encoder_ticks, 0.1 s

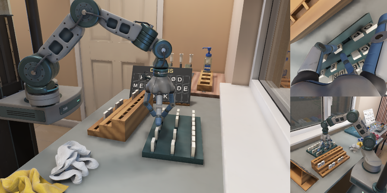R joints 49 -68 36 86 0 58 10, 588 13 85, 0 0 -100, 99 15 0, 19, tips 0 -19 158, 124 0 138, 0 19 158, -124 0 138. Torso joints 524. Base. Camera 718 -806 449, -21 92 -33, 97 23 1
2611,1276,2452,3032,2049,2710,2159,19,0,-19,158,124,0,138,0,19,158,-124,0,138,524,0,0,2048

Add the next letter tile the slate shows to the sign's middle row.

2605,1293,2461,3027,2049,2707,2217,19,0,-19,158,125,0,137,0,19,158,-125,0,137,524,0,0,2048
